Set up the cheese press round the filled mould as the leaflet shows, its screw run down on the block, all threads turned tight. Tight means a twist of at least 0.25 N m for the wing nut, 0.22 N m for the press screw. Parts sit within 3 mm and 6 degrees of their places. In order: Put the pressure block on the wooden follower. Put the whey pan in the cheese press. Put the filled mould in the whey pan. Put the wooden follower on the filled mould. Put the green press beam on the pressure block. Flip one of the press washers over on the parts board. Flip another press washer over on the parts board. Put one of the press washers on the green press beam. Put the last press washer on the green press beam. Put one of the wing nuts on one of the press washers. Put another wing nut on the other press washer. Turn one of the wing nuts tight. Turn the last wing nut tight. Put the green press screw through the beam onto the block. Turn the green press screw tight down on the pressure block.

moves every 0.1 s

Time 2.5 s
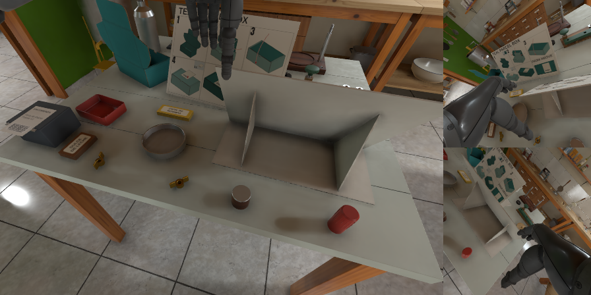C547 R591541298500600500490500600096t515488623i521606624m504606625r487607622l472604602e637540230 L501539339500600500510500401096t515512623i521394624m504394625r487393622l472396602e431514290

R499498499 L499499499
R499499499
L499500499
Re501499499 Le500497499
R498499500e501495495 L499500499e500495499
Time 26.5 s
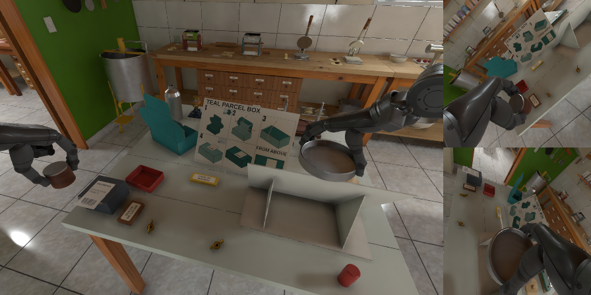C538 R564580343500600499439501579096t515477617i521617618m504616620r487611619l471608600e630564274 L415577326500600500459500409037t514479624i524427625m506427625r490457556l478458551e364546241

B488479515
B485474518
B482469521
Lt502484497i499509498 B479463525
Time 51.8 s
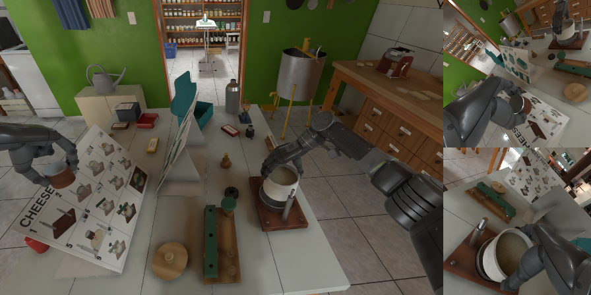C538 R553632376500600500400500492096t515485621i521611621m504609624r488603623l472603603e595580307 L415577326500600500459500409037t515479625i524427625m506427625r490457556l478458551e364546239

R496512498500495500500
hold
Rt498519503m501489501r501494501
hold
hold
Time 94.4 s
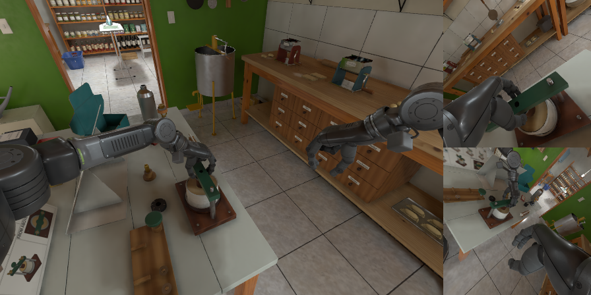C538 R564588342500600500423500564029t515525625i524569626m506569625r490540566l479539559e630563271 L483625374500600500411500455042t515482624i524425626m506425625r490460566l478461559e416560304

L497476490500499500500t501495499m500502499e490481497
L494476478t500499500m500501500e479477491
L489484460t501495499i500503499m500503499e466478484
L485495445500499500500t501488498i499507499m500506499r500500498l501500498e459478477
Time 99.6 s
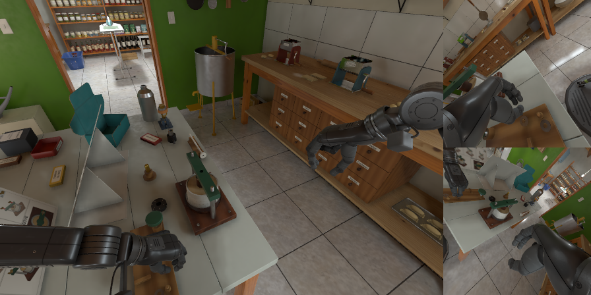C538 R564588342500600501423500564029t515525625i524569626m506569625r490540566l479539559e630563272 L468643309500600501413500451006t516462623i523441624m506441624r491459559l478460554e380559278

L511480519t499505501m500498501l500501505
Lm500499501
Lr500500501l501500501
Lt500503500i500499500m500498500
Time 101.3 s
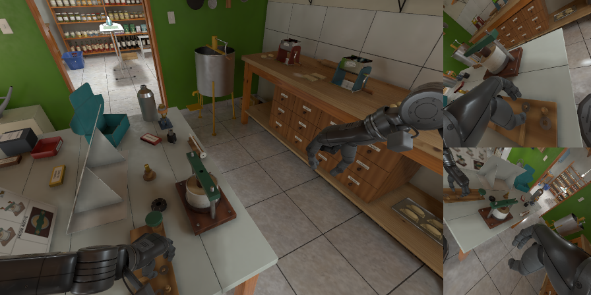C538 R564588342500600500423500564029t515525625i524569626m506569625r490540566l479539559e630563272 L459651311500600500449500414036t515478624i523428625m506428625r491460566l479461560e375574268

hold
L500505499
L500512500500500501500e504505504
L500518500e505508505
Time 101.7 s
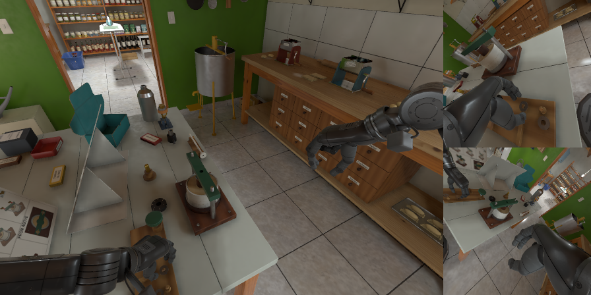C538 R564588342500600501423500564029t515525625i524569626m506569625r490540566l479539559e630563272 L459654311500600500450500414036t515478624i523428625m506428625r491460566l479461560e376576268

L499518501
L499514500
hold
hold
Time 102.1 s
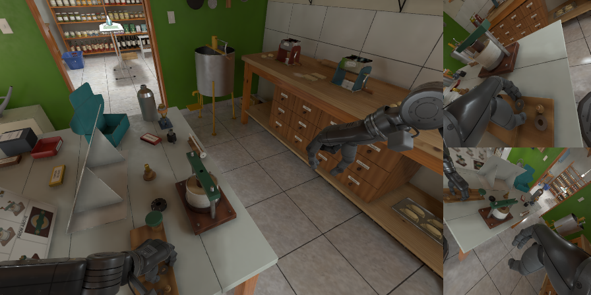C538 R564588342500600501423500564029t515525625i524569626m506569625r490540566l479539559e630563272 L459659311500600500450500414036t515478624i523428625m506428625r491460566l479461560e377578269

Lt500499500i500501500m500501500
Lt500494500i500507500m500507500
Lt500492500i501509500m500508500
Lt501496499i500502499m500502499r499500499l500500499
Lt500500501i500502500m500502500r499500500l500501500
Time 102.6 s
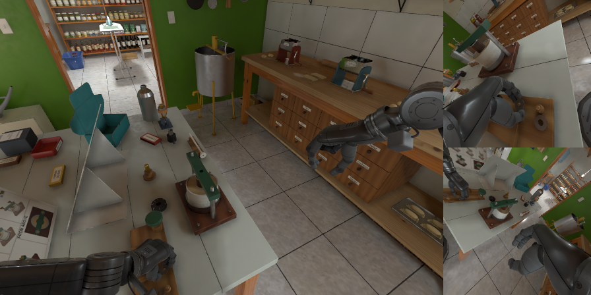C538 R564588342500600501423500564029t515525625i524569626m506569625r490540566l479539559e630563272 L459659311500600500450500414023t515472624i524434625m506434625r490460566l479461559e377578269

Lt500498500i500504500m500504500
Li500503500m500504500
Lt500495500i500504500m500504500
Lt501496499i500501499m500500499l500499499
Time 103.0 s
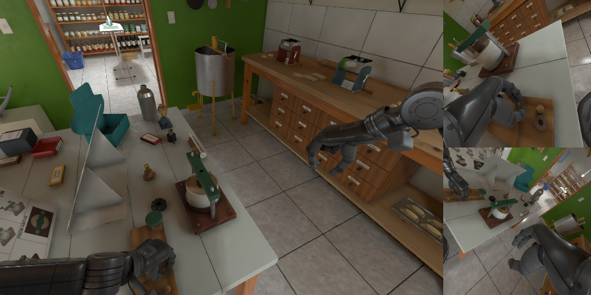C538 R564588342500600500423500564029t515525625i524569626m506569625r490540566l479539559e630563272 L459659311499600500450500414020t515471625i524436626m506437625r490460566l479461560e377578269

Lt501495499i499503499m500501499r500500497l500500498
Ll501500497
Lt500494499i499505500m500503500r500500497l501500497
Lr500500497
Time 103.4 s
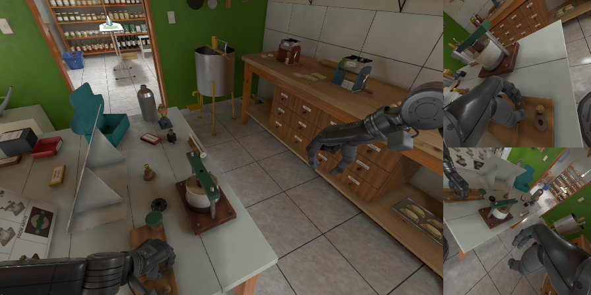C538 R564588342500600501423500564029t515525625i524569626m506569625r490540566l479539559e630563272 L459659311499600500450500414019t515471624i523436626m506438625r490460563l479461557e377578269

Li500505499l500499498
hold
Lm500502499r500499498l500499498
hold
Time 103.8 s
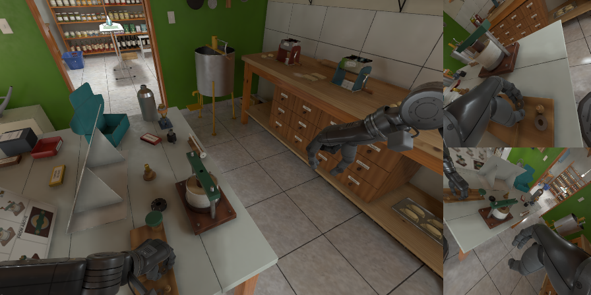C538 R564588342500600501423500564029t515525625i524569626m506569625r490540566l479539559e630563272 L459659311499600500450500414018t514471625i524437626m506438625r490460560l478460554e377578269

hold
L500498500t502492498m500503499r500499499
L500496500t502487496i499506498m500504498r500499499l500499499
L500493500t502486496m500505498r500499498l500499498
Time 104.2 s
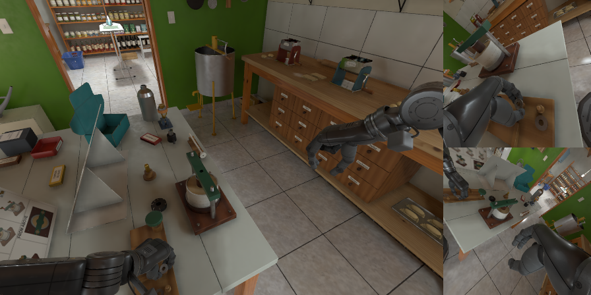C538 R564588342500600500423500564029t515525625i524569626m506569625r490540566l479539559e630563272 L459658311500600500450500414009t516465623i524441624m506440624r490459559l478459553e377578269

L499492499i499506498m499506498r500499498
L500488501t500499500i500501500m500501500r500499498l500499498
L500484505t499504502i500498501m500498501r500499499l500500499
L503473519t499509503i501495502m500495502r500501505l501502504
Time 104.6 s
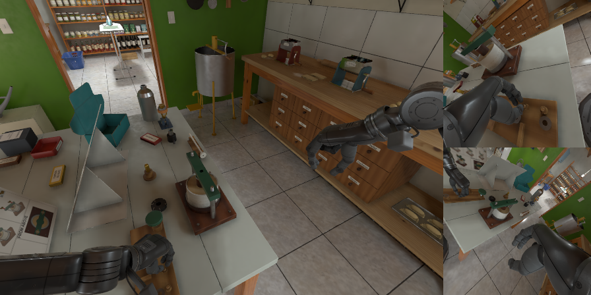C538 R564588342500600501423500564029t515525625i524569626m506569625r490540566l479539559e630563272 L459653313499600500450500414005t516461622i523442624m506442624r490458557l478458551e376576269

L506463535m500496502e506473520
L507466539500501500500l500501504e510473523
L504482524r500500502l500500502
Lr500500502l500500502
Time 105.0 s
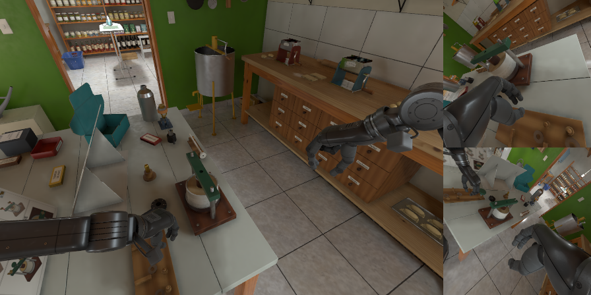C538 R564588342500600500423500564029t515525625i524569626m506569625r490540566l479539559e630563271 L461643324499600500449500414013t515467624i524439625m506439625r490459562l478460556e379567276

Lr500500502
Lr500500502l500500502
L499499499t500503501i500496501m500501499
Lt499514503i499484503m499510490
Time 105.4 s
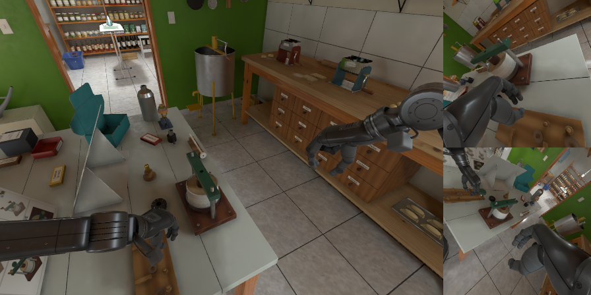C538 R564588342500600500423500564029t515525625i524569626m506569625r490540566l479539559e630563272 L461643324500600500449500414016t515469625i524436626m506440625r490459565l478460559e379568276

Lt499529502i496470502m499518472
Lt500535499i494465498m500516458r500500501
Lt501528497i494474496m501504464l501501501
Lt501518497i495484496m501499479
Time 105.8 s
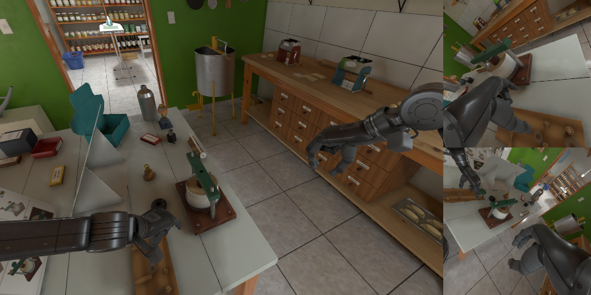C538 R564588342500600500423500564029t515525625i524569626m506569625r490540566l479539559e630563272 L461643324499600500449500414063t515505625i518399625m506456580r490459566l479461559e379567276

Lt500510498i497493498m501500492
Lm500501496
Lt500499500i499501500
L498501498500503500500t500493501i499506501m500500499
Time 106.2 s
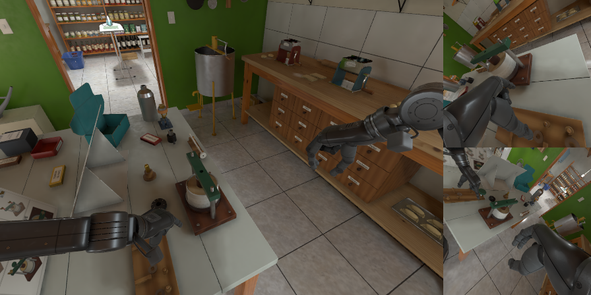C538 R564588342500600500423500564029t515525625i524569626m506569625r490540566l479539559e630563272 L461643324499600500449500414070t515510623i515395624m506456574r490459566l479461560e379568276

L495503495500506499500t500488501i500512501
L492505493500509499500t500487500i500515498
L492506492500510500500t500488494i500514492
L492506493500511500500t500488488i500513485
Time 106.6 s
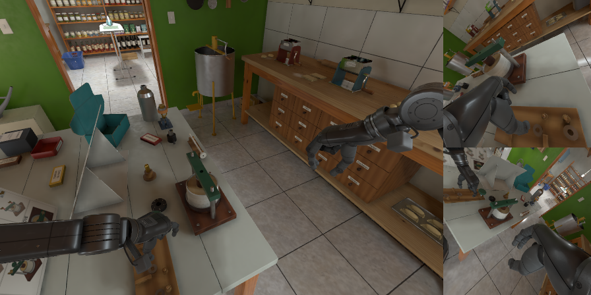C538 R564588342500600500423500564029t515525625i524569626m506569625r490540566l479539559e630563272 L458646322500600500438500421043t515494622i515415620m506456574r490459566l479461560e377566274

L492506493499512500500t501489484i501511486
L492506493500512500500t500491487i501510491
L492506493500513500500t500494493i500503497
L493507492500513500500i500503499
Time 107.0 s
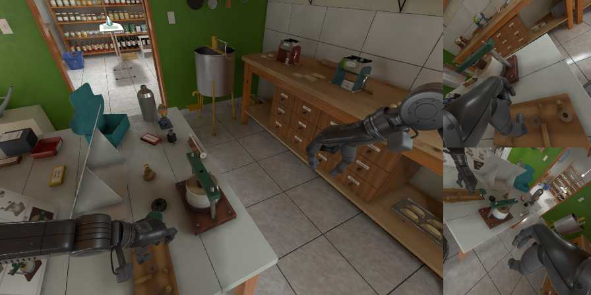C538 R564588342500600500423500564029t515525625i524569626m506569625r490540566l479539559e630563272 L455648319500600500426500433027t516483607i516425608m506456574r490459566l479461560e376563272

L493506492500513500500t500495499i500502499
L493507492499512500500t500498499i500503499m500500499l500500499e500489502
L492506493499512500500t500501500i500501500m499500500l500499500e500492501
L492506493500512500500t500501500m500500501e501495501
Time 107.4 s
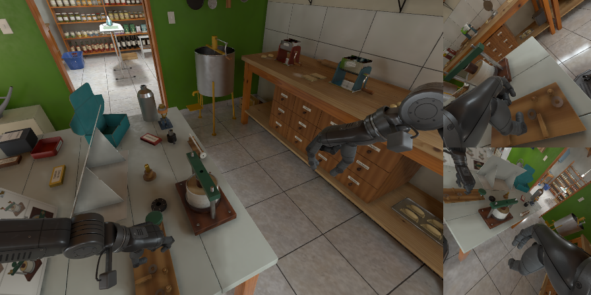C538 R564588342500600500423500564029t515525625i524569626m506569625r490540566l479539559e630563272 L453651316500600499415499447024t516481606i517427607m506456574r490459566l479461559e376559273

L492506493500511500500t500498500i500503500m500500499r500500499l500500499e500496500
L492506492500510500500t501500500i500501500m500500499r500501500l500501500e500497500
L493506493500510500500t501500500i500501500m500500499e500499500
L495503495500507500500t501499500i500498500m500500501r500500501l500500501e500499500
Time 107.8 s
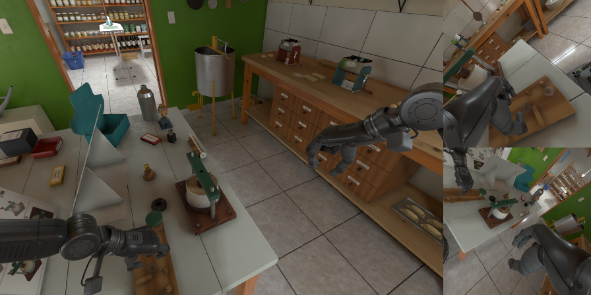C538 R564588342500600500423500564029t515525625i524569626m506569625r490540566l479539559e630563272 L450654314500600500409499458023t517480606i517429607m506456573r490460566l479461559e376558273

Lt500498500i500499500
L499500499
hold
hold
L500506500501500499500e499508498
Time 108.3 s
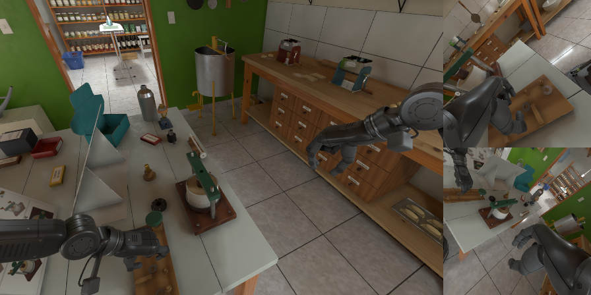C538 R564588342500600500423500564029t515525625i524569626m506569625r490540566l479539559e630563272 L449654314500600499408499460022t517479606i517428607m506456574r490460566l478461560e376558273

L500512501e499516497
L499518501e500522497
L500520501e501522498
L500518500e502518499
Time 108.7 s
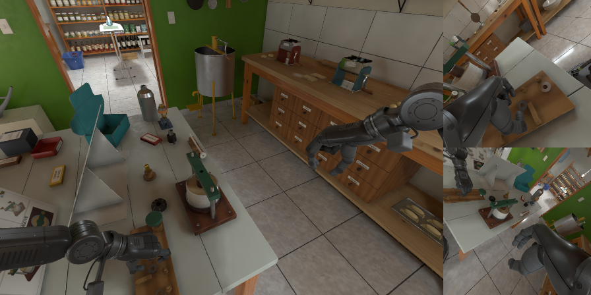C538 R564588342500600500423500564029t515525625i524569626m506569625r490540566l479539559e630563272 L450661314500600500408500460022t517479606i517428607m506456574r490460566l478461560e376565272

L500515499e502513500
L499508499e501508499
hold
L499499500
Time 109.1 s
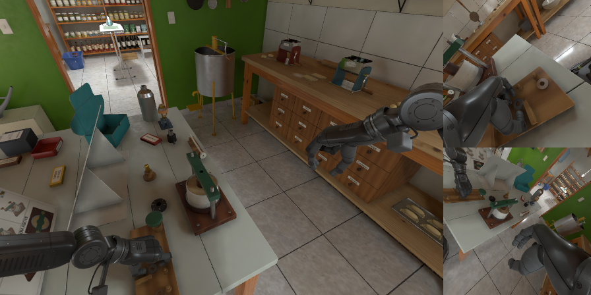C538 R564588342500600501423500564029t515525625i524569626m506569625r490540566l479539559e630563272 L450665314500600500408500461022t517479606i517428607m506456574r490460566l478461560e376569271

hold
hold
L500500499
L500501499
hold
L499502499
Li500499501
L499501499
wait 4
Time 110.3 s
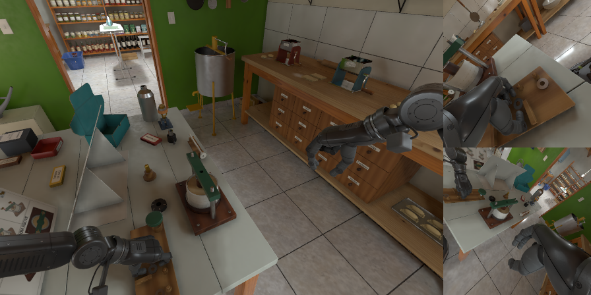C538 R564588342500600501423500564029t515525625i524569626m506569625r490540566l479539559e630563272 L450665314501600500408501460021t517478606i517428607m506456574r490460566l478461560e376569272

Lt500495500i500504501
hold
Li500505500
Li501505500
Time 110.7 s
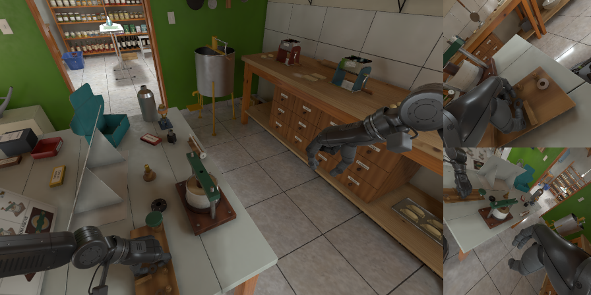C538 R564588342500600500423500564029t515525625i524569626m506569625r490540566l479539559e630563272 L450665314501600501408501460015t517474606i517432607m506456574r490460566l478461560e376569272

Lt501499500
L499501499t501498501i501504501
Lt501497501i500504501
Li500504501
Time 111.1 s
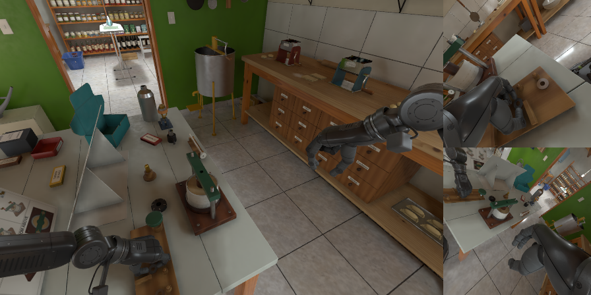C538 R564588342500600501423500564029t515525625i524569626m506569625r490540566l479539559e630563272 L450665314501600501408501461011t517472607i518437608m506456574r490460566l478461560e376569272

L499502499t500501500i499500500
L499502499t500498499i500502499m500500499r500500498l501500499
Lt500497498i500503498m500500497r500500497l501500497
L499501499t501496499i501504499
Lm500500497r500500497l501500497
Lm500500497r500500497l500500497
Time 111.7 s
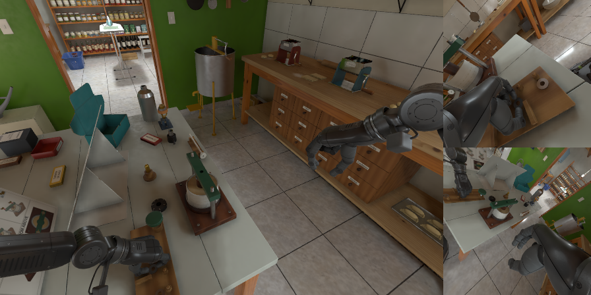C538 R564588342500600501423500564029t515525625i524569626m506569625r490540566l479539559e630563272 L450665314501600500408501461010t517472606i518436608m506456571r490460563l479461557e376569272

hold
Lt500497499m500500497r500500497l500500498
hold
Lm500500497r500499498l500499498
hold
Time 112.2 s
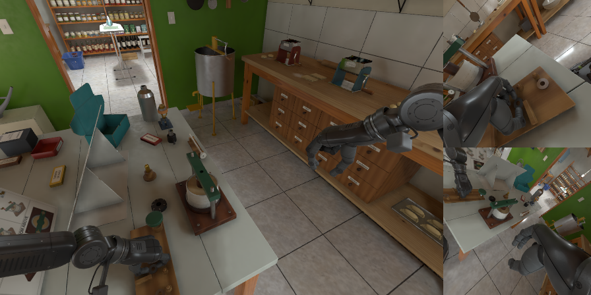C538 R564588342500600501423500564029t515525625i524569626m506569625r490540566l479539559e630563272 L450665314501600500408501460010t517471607i518436608m506456566r491459559l479460553e376569272

L500499500
L500498499m500499498r499499499l500499499
L499497499
L499494499t500496498i500505498
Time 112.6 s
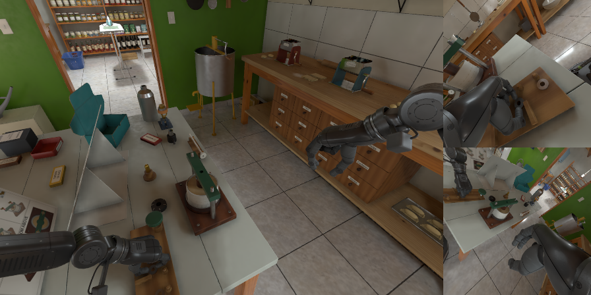C538 R564588342500600500423500564029t515525625i524569626m506569625r490540566l479539559e630563271 L450665314500600500408501460010t517471607i518437608m506455564r490458558l478459552e376569271

L499491500
L500489500
L500490499
L500490499t500498499i501504499m500500501
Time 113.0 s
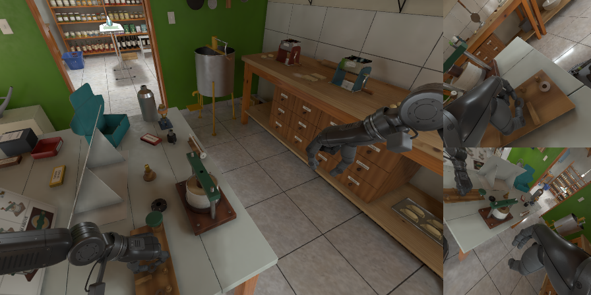C538 R564588342500600500423500564029t515525625i524569626m506569625r490540566l479539559e630563272 L450661314501600500408501461010t517471607i518437608m506455564r490458558l478459552e375567270

L500489500m500501502r500500501l501500501
L500489500m500501503r500500502l501500502
L500490499
L500494499
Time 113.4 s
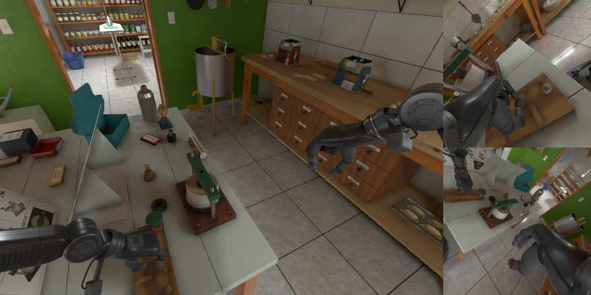C538 R564588342500600500423500564029t515525625i524569626m506569625r490540566l479539559e630563272 L450657314501600500408501460009t517471607i518437609m506456567r490458560l479459554e374566269

hold
hold
L502493510500498501500
L505486521500497501500
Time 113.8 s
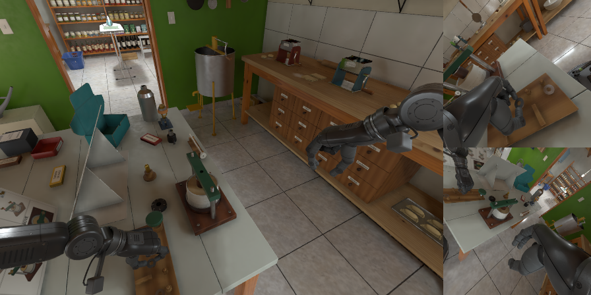C538 R564588342500600501423500564029t515525625i524569626m506569625r490540566l479539559e630563272 L450656315500600500408500460009t517471607i518437609m506456567r490458560l479459554e374565270

L509479532500495500500
L510477536500493500500e512490519
L511474541500492500500e515488522
L511474541500492500500e516488522
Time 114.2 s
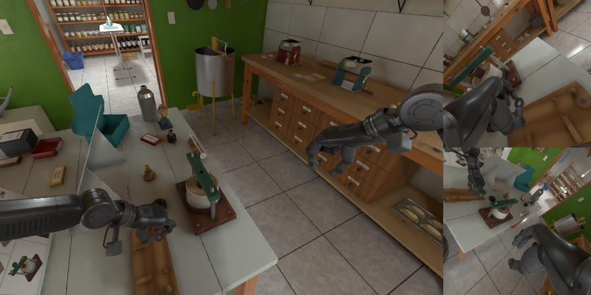C538 R564589342500600500423500564029t515525625i524569626m506569625r490540566l479539559e630564271 L454646332500600500413500451009t517471607i518437609m506456567r490458560l479459554e379562277

L511474540500492500500e516491520
L510475539501492500500e517490520
L510474540501491500500
L510475540501491500500
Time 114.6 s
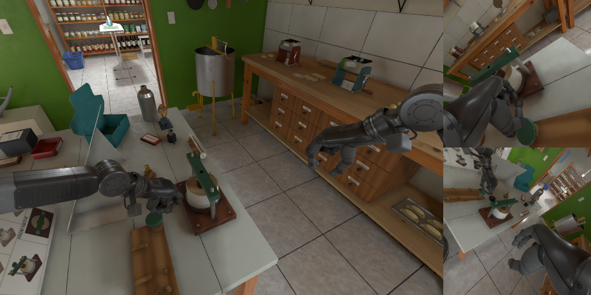C538 R564589342500600500423500564029t515525625i524569626m506569625r490540566l479539559e630563271 L458638346500600500418500442009t517471607i518437609m506456567r490458560l479459554e386557285

L511474540500491500500
L511474539500491500500
L511474540501491500500e524488519
L510475539501491500500
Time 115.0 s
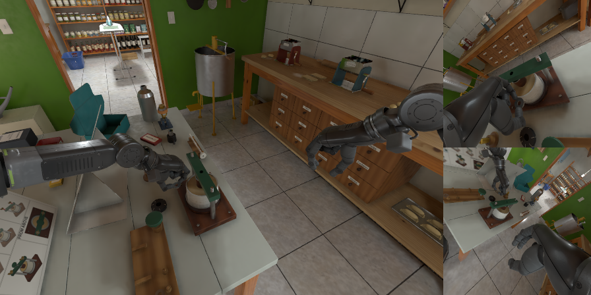C538 R564588342500600500423500564029t515525625i524569626m506569625r490540566l479539559e630563271 L463626365500600500427500431009t517471607i518437609m506456567r490458560l479459554e394554293

L510474540501491500500
L510474539500491500500
L510474539501492500500
L510475540501492500500
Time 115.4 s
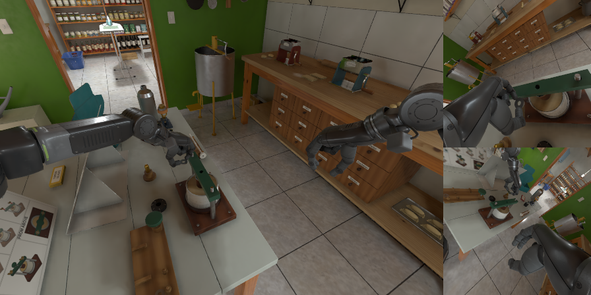C538 R564588342500600500423500564029t515525625i524569626m506569625r490540566l479539559e630563271 L468616381500600500436500423009t517471607i518437609m506456567r490458560l479459554e406552300

L510478540501492500500
L511482541501493500500i501504497e546503518
L508497531501495500500t500497498i501505497e540507514
L505509519501496500500m500500499r500500499l500500499
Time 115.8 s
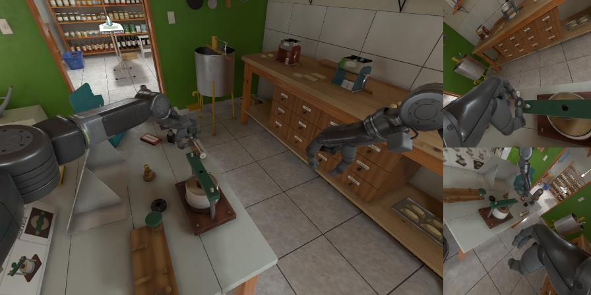C538 R564588342500600500423500564029t515525625i524569626m506569625r490540566l479539559e630563271 L472612395500600500443500418009t517471607i518437608m506456567r490458560l479459554e422553306

L500511507m500499498r500500498
hold
Ll500500499
Lm500500499r500499499
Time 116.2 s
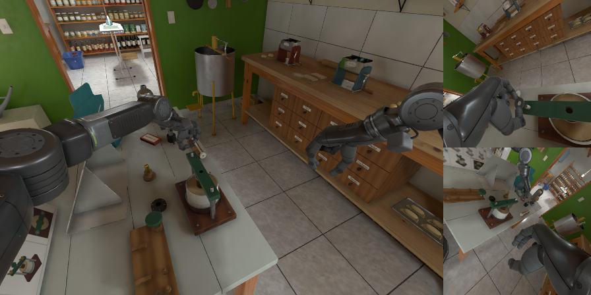C538 R564588342500600501423500564029t515525625i524569626m506569625r490540566l479539559e630563271 L472614397500600500444500417010t517471607i518437608m506455565r490458558l478459553e425555307

hold
hold
hold
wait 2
L499500498
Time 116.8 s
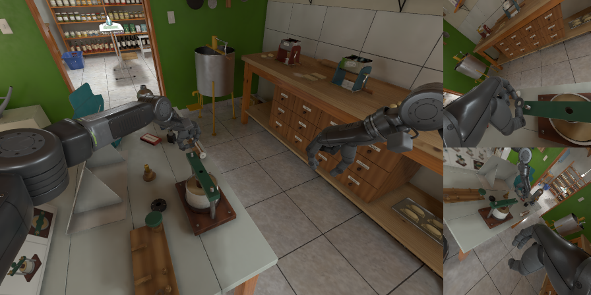C538 R564588342500600500423500564029t515525625i524569626m506569625r490540566l479539559e630563271 L472614397500600501444500417010t517471607i518437608m506455565r490457558l478459552e425555307

L498502498499500500500
L498504498
L498505499
L499505499
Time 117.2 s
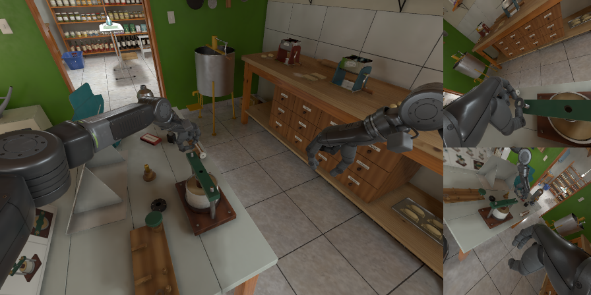C538 R564588342500600500423500564029t515525625i524569626m506569625r490540566l479539559e630563271 L471616397500600499444499417010t517471607i518437608m506455565r490457558l478459552e425556307

L499504499
L499504499
L499505498
L499505498
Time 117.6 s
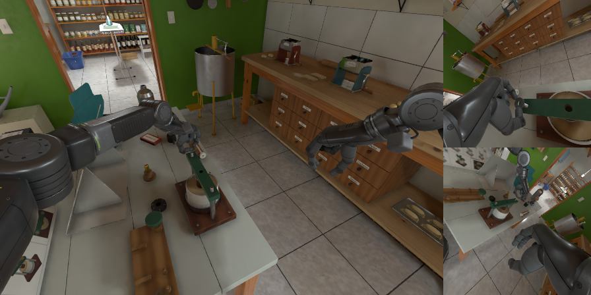C538 R564588342500600500423500564029t515525625i524569626m506569625r490540566l479539559e630563271 L471618397500600500444500417010t517471607i518437608m506455565r490457558l478459552e426558307

L499505499
L499505499
L499505499
L499503499
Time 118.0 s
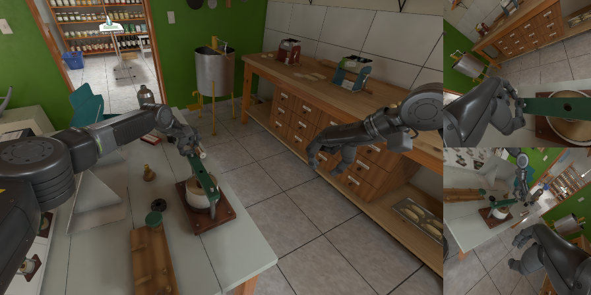C538 R564588342500600500423500564029t515525625i524569626m506569625r490540566l479539559e630563271 L471621397500600500444499417010t517471607i518437608m506456565r490457558l478459552e426559307

L499502499
hold
L499501498
L499501498
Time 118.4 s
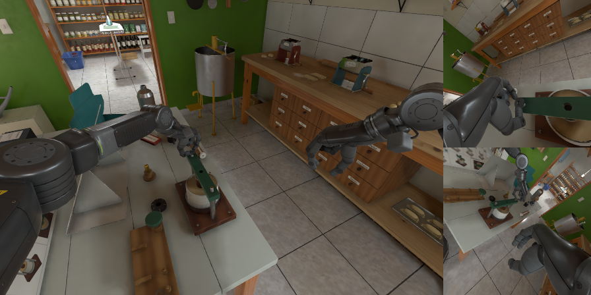C538 R564588342500600500423500564029t515525625i524569626m506569625r490540566l479539559e630563271 L471622397500600500444500417010t517471607i518437608m506455565r490457558l478459552e426560307

hold
L499501499
L499502499
hold
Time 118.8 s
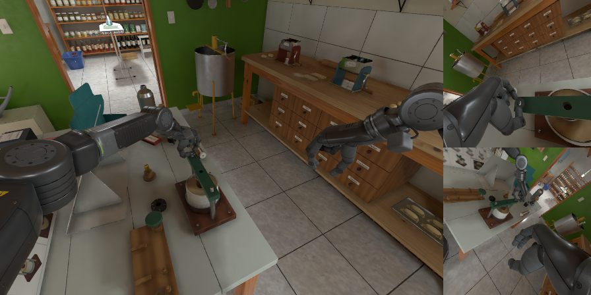C538 R564588342500600500423500564029t515525625i524569626m506569625r490540566l479539559e630563271 L471623397500600500444499417010t517471607i518437608m506456565r490457558l478459552e426560307

hold
hold
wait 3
L499498498
hold
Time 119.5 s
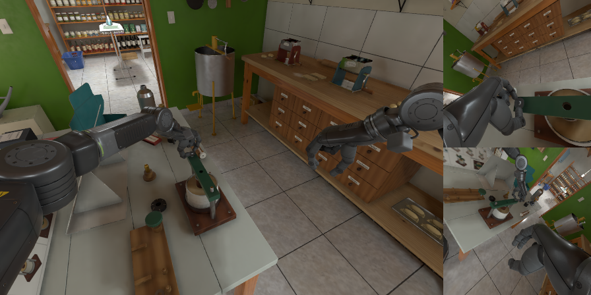C538 R564588342500600500423500564029t515525625i524569626m506569625r490540566l479539559e630563271 L471623396500600500444500417010t517471607i518437608m506455565r490457558l478459552e426560307

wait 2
L499499499
L499501499
L499502498501500500500
L499502498
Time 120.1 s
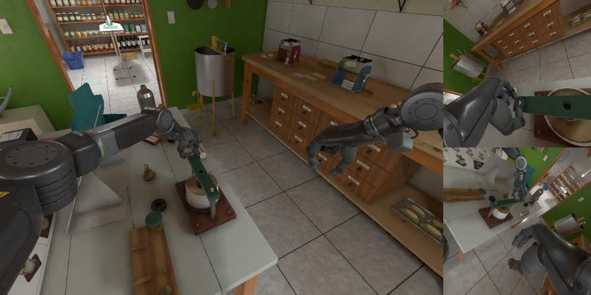C538 R564588342500600500423500564029t515525625i524569626m506569625r490540566l479539559e630563271 L471624397500600500444500417010t517471607i518437608m506455565r490457558l478459552e426561307

L499502499
L499502499
L499502499
hold
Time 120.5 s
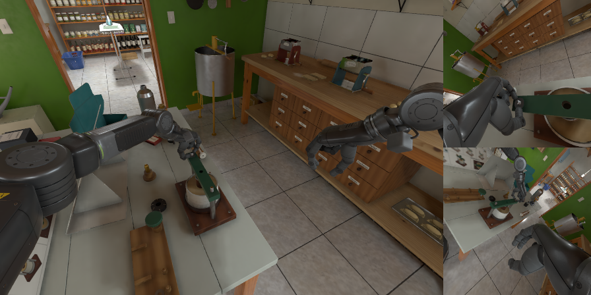C538 R564588342500600500423500564029t515525625i524569626m506569625r490540566l479539559e630563271 L471625397500600500444500417010t517471607i518437608m506456565r490457558l478459552e426561307

hold
hold
Lt500498499i500503499
Lt500499500i500501500
Lt500501500i500499500
